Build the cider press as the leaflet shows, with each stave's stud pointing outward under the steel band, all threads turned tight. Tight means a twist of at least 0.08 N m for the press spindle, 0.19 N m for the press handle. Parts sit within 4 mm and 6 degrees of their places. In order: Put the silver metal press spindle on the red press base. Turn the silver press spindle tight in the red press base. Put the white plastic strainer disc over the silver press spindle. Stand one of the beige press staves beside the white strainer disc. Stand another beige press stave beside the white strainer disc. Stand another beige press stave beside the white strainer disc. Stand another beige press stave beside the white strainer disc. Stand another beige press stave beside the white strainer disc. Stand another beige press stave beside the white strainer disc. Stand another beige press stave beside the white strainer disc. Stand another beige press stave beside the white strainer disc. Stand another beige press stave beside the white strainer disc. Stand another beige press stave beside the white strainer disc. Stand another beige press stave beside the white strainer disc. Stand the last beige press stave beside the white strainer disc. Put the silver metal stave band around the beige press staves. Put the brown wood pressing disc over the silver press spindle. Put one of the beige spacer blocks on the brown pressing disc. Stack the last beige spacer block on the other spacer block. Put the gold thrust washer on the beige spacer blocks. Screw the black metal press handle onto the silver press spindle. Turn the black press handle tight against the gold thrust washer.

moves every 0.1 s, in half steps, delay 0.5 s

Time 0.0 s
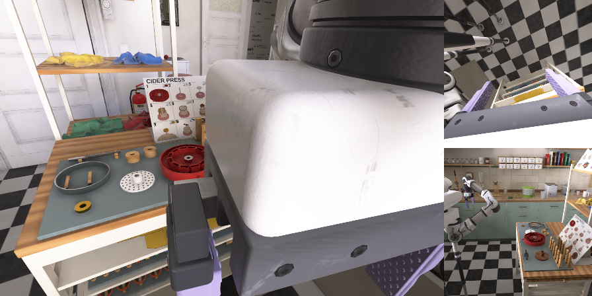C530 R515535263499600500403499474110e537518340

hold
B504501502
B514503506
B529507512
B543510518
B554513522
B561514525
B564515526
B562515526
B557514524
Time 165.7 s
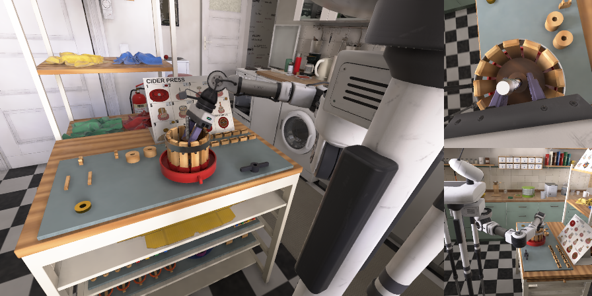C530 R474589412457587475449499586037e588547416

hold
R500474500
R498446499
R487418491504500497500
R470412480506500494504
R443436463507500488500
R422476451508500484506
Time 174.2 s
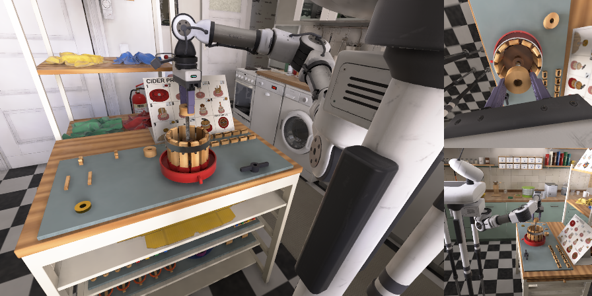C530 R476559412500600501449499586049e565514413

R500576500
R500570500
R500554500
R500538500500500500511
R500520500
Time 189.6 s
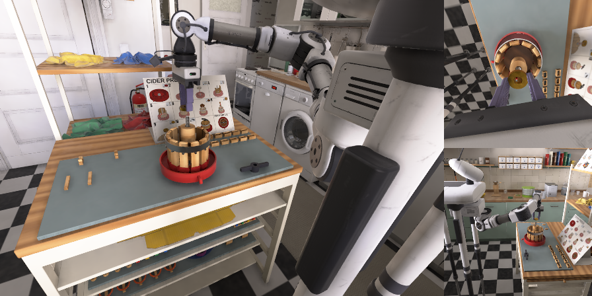C530 R475559412500600501449499586037e564513413

R500508500
R500518500
R500522500
R500522500
R500530500
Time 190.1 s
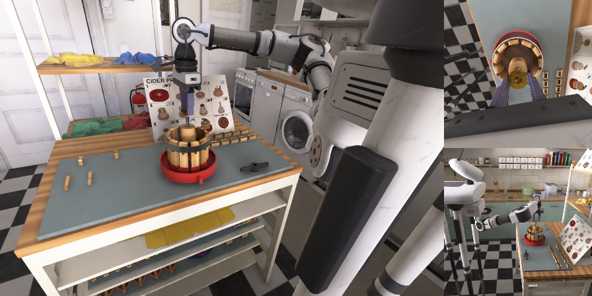C530 R476561412500600501449499586037e565514413

R500538500
R500536500
R500526500502500501513
R501514498
R500506500
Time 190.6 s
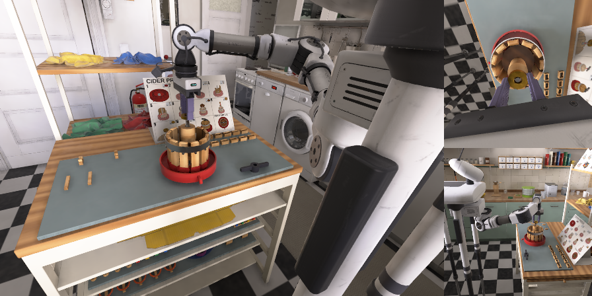C530 R476565412500600501449499586037e565516414

hold
hold
hold
R504472502
R515452506
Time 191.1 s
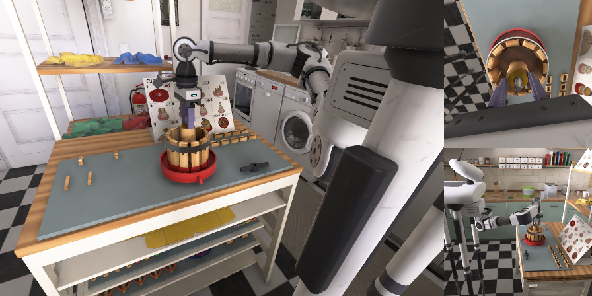C530 R476572412500600501449499586043e565519415

R546468520500502500500
R578506532498504499500
R596540537498506499500
R598556532500506500500
R597564522500506500500
R599566514
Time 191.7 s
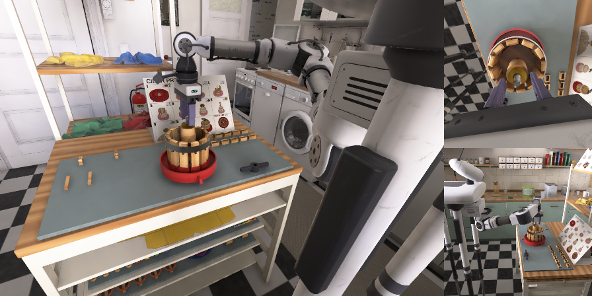C530 R477568413500600501449499586050e566517414

R599566505500506500500
R599566496
R599564485500506500500
R596562477498506499500
R593560470498506499500
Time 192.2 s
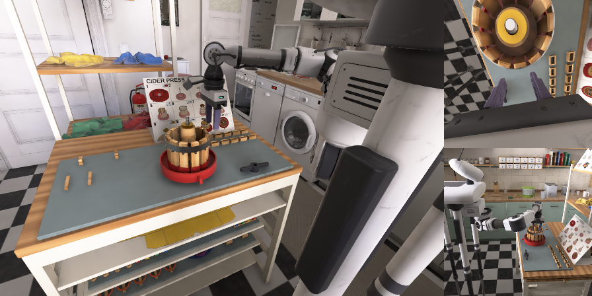C530 R496575420500600501453499588050e588522412

R587558469
R566554474500502500500
R542548484
R520534492501502498500
R505518498
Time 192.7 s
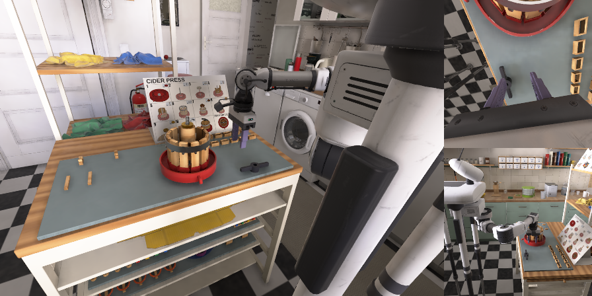C530 R524593419500600501457499590050e612531401

R500506500
hold
hold
hold
R500516500
